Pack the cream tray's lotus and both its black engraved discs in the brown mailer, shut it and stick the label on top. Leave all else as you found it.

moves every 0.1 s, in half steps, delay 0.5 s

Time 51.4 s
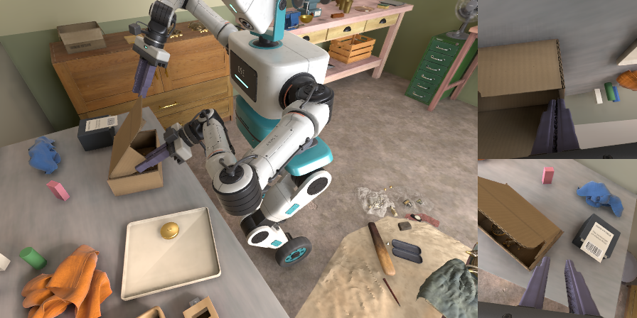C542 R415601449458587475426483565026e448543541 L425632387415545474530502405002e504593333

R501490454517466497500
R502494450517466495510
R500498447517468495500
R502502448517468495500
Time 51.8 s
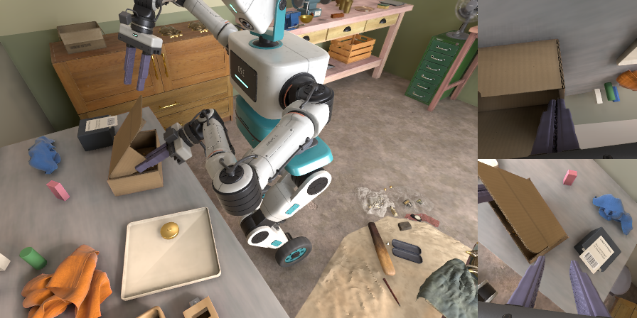C542 R415593445468592478411479541044e447539534 L425632387415545474530502405002e503593333

R503508446517466495500
R505512446515466496500
R504516448515470496500
R505520454515472496500
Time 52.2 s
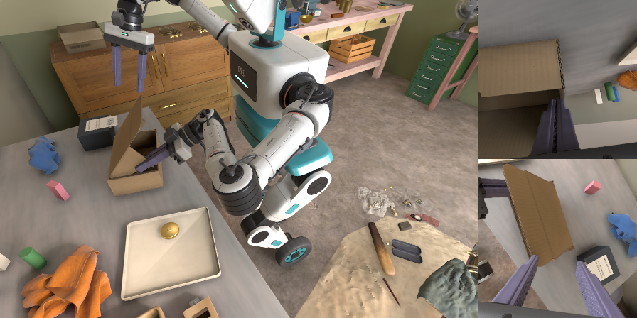C542 R415590435476596483403479515065e444536520 L425632387415545474530502405002e503593333

R509532471509482495500
R511540492505492495500
R514542502
R517546505501500496500e492508509
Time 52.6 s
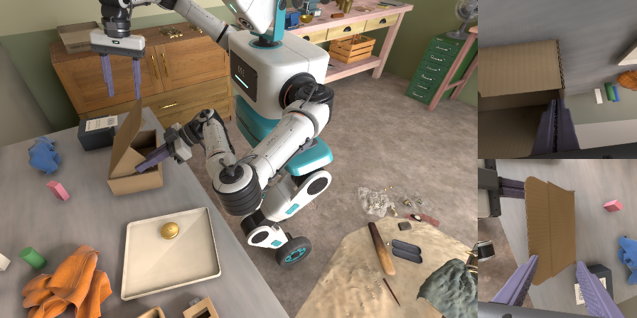C542 R416592423484598491402483487065e441536503 L425632387415545474530502405002e503593333

R512550504501502496500
R504552503501500496500
R492552499501500496500
R484550497501502494500
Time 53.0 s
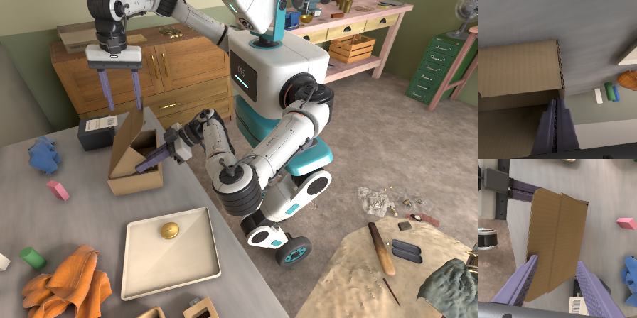C542 R418598417488599497405488472065e440539493 L425632387415545474530502405002e503593333

R477546494503502492500
R475540494503500492500
R481526495501500496500
hold
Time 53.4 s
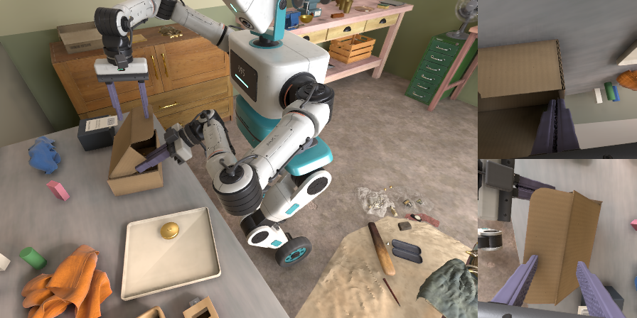C542 R421607418492600498404492472065e438542493 L425632387414545474530502405002e504593333

hold
R498504500500502502482 L500500502500500500520
hold
hold
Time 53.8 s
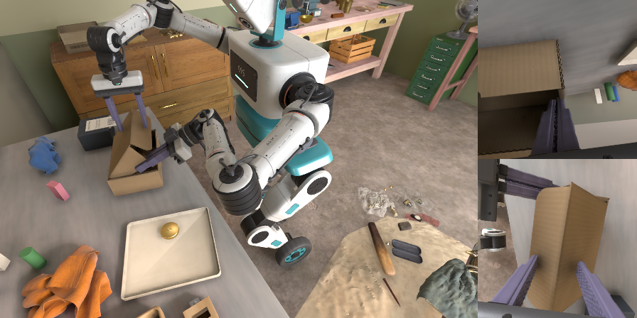C542 R417616417499600500404499472065e435548490 L425632387415545474530502405002e503593333

hold
hold
hold
R500502500500500500497
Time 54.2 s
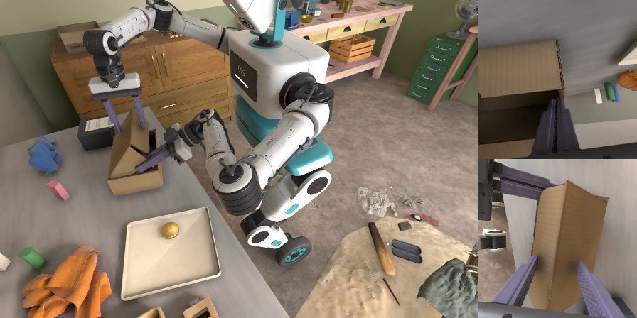C542 R417617417500600500404500472065e435549489 L425632387415545474530502405002e503593333

hold
hold
L520500503503500496500
L540498504504500490504
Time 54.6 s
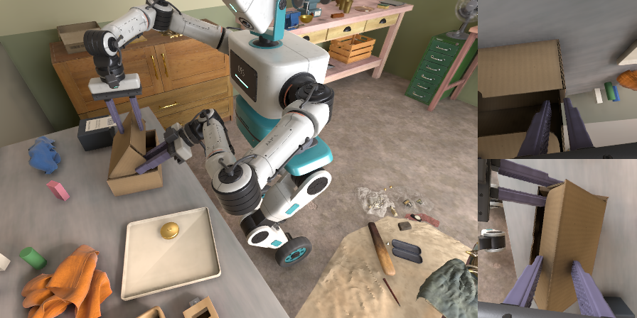C542 R416617416499600500404500472048e435549489 L425632387415545474530502405022e503593333

L553496488505500483500
R502502500500500500500 L554492464506500477513e544468465
R504506503499500506500 L548488443506500473500e567458452
R508512503496500512500 L535482433509500469526e579456452
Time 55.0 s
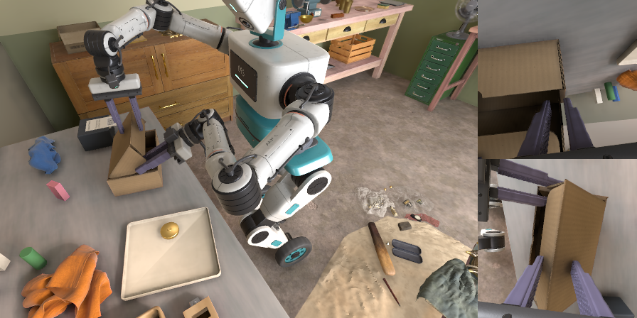C542 R416617416499600500404499472047e435549489 L426632387415545474530502405022e503593333

R512520504494500521500 L527474435509500469500e571452463
R515526505492500527500 L523466443509500469513
R515532505491500531500 L523462445509498467500
R512524504494500523500 L516474462506498477500
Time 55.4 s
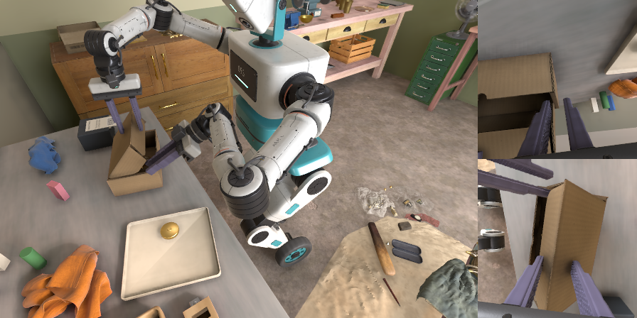C542 R416617416499600500404499472047e435549489 L436631385420556476530502405022e509590328

L506492487502500490500
hold
hold
R502510500496500510500 L507488483502500490506
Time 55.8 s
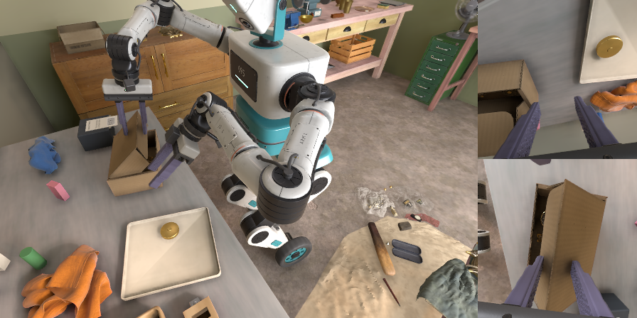C542 R419621417483598495405483473047e436546495 L442625371435573480530502405061e525580320

R506520503495500519500 L513478468505500481512
R508526503494500523500 L516472462507498479500
R508526503495500517515 L518474464506498479519
R513524504501500496500 L515474470505500481500
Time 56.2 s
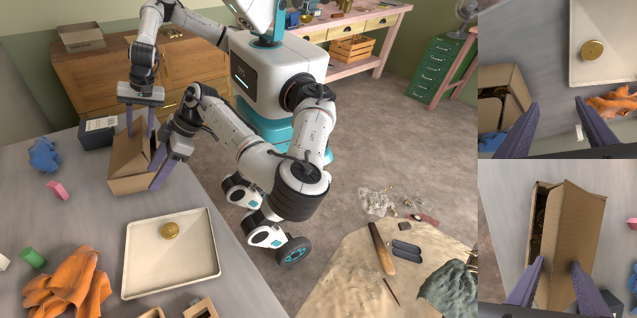C542 R420624418473596492408472473047e437544496 L444622366443580482531501405061e528577319

R519522505508500473519 L512480476505500485500
R519522505512498461500 L507488485502500490500
R513518504510498461500
R510520504510500461500
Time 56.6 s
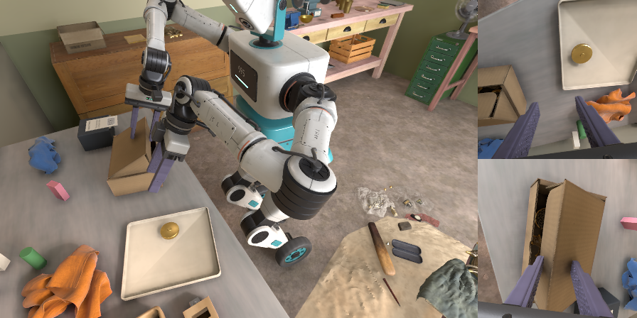C542 R421627418461592489412460475046e438542496 L447618361452587485531501405061e530574318

R508518503510500463500 L500502500
R506518501509500471500
R504518501506500479500
R502518500504500488500
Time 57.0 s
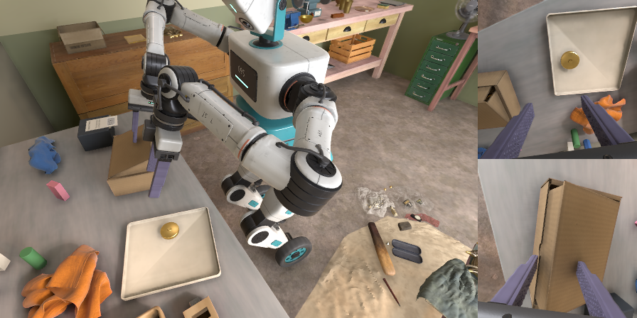C542 R424631419472596492408471473066e436546496 L450613355463592488531500405080e531572318

R502514500
R502512500
hold
hold
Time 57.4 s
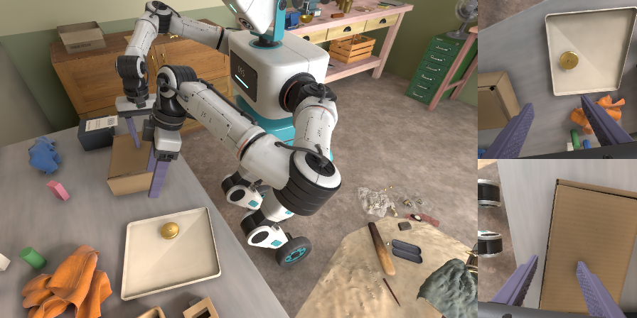C542 R426635419497600499404497472066e432553494 L450613355463592488531500405080e531572318

hold
hold
L496502497
hold
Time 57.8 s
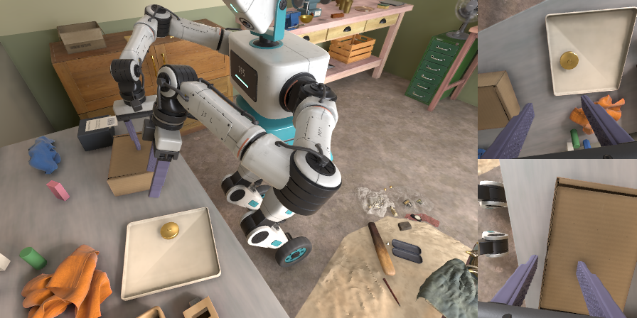C542 R426636419501600500404501472066e432555493 L450613356463592488531500405080e531572318

hold
hold
R494492509500500500500
R485472518497498504500
R471452530494498513500e509466544
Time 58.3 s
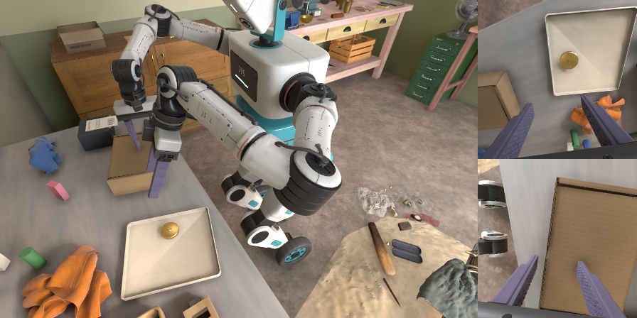C542 R426636419500600500404500472066e432555493 L450613355463592488531500405080e531572318

R459444542493498521489
R446462556492496527500
R439486565491496529481
R434500570489496531500 L500500500
R432504572489496533491
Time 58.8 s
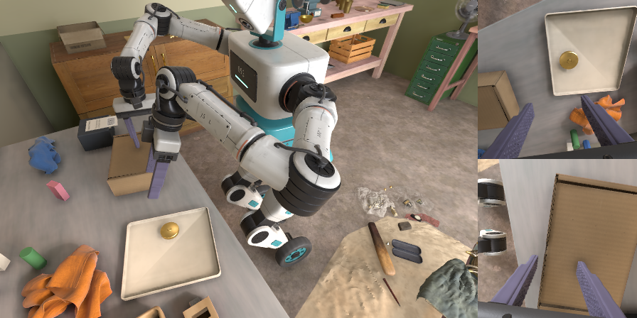C542 R424634421498600500404498472066e432554495 L449614355463592488531500405080e531572318

R433504572491496533500e521512593
R433502572491496533491e526518589
R433502572491496533500e528532592
R434502570491496531495e530540588
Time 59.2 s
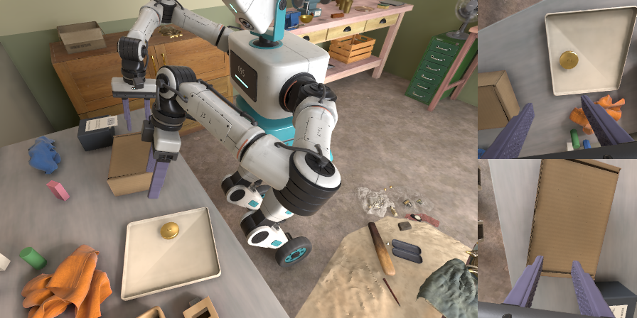C542 R413626433479598493407478470047e435548511 L449614355463592488531500405080e531572318

R446502558492496525500e529536570
R463500541495498517500
R482500521498500510500
hold
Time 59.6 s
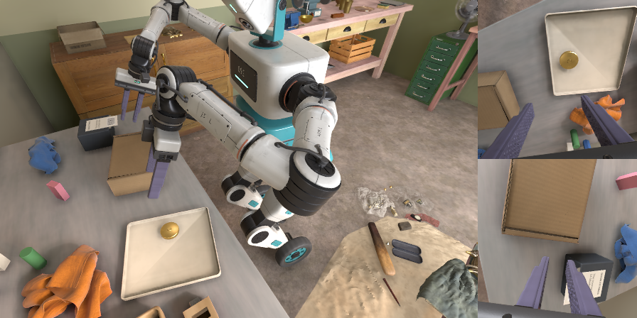C542 R398626448457589483417454470029e439551532 L449613355463592488531500405080e531572318

R498500500
R500500500500500500500
R500500500
R498502498
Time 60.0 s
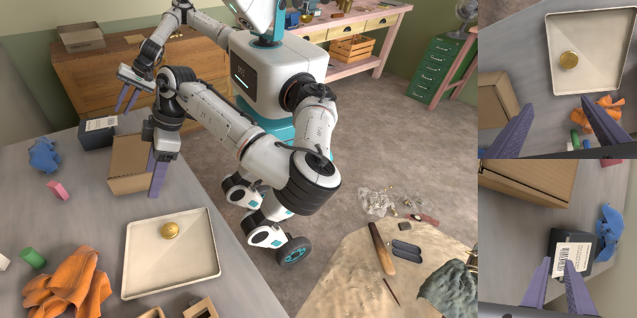C542 R387627461442578477428437471024e445559548 L449613355463592488531500405080e531572318

R485518493e489518494
R471536489e480526485
R467542489
R474532488
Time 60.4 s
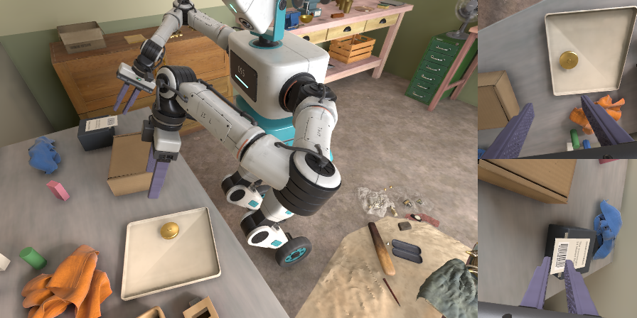C542 R386627462440577477429436472024e445560549 L449613355463592488531500405080e531572318

R481514493
R487496496
R489480494
R489470494
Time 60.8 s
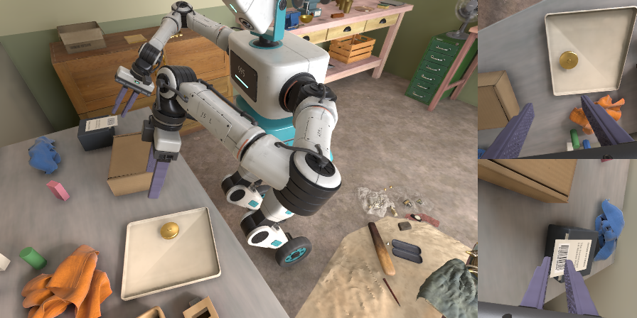C542 R383631461440577477429436472024e443563547 L449613355463592488531500405080e531572318

R492478497
hold
hold
R500500500500500500476
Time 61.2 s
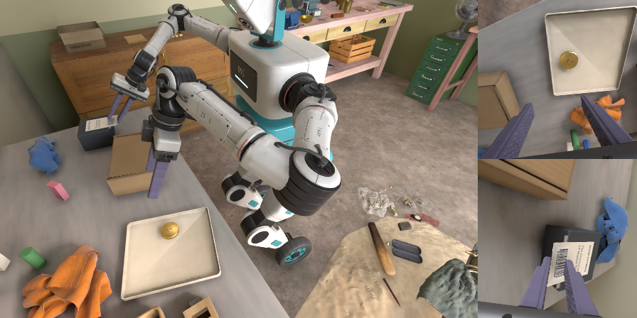C542 R378634459440577477429436471024e441564544 L449613355463592488531500405080e531572318

hold
hold
hold
hold
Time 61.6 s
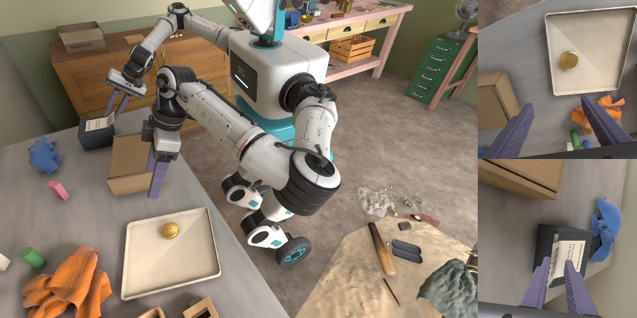C542 R377630458440577477429436472024e441562543 L449613355463592488531500405080e531572318

hold
R498496500
R494476499
R490452496
R487432496
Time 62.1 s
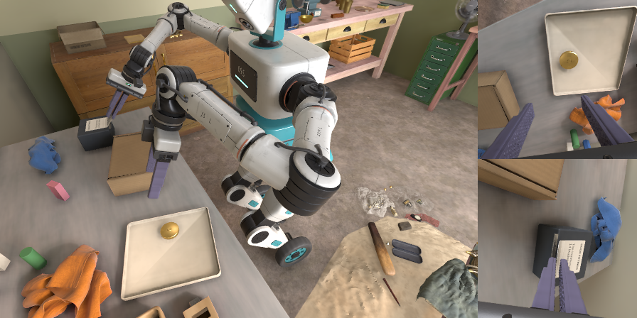C542 R377630458440577477429436472000e441562543 L449613355463592488531500405080e531572318

R489424494e509470497
R492434497e509472497
R496450497
R496474499
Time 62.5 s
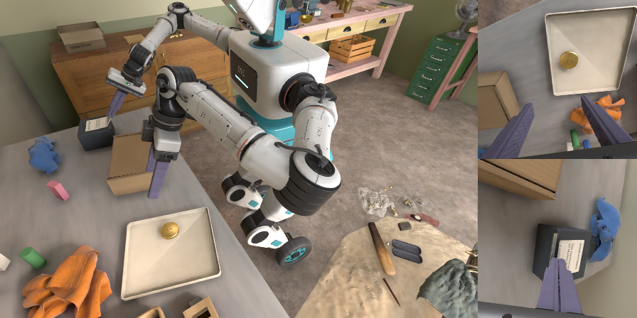C542 R377628458441577477428436471000e441562543 L449613355463592488531500405080e531572318

hold
R500500500
hold
R503498496
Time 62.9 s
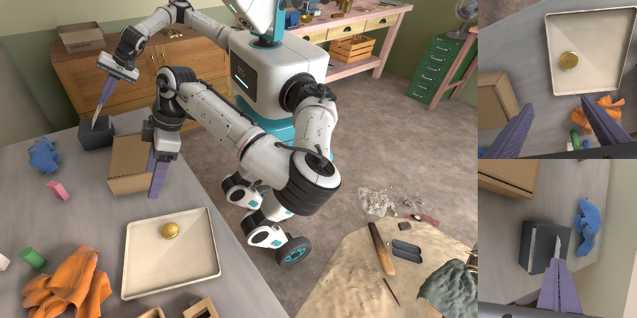C542 R374614457440577476429436471000e442556543 L449613355463592488531500405080e531572318

R513492484
R529484468500502500500
R547478447500504500500
R560476433500504500500
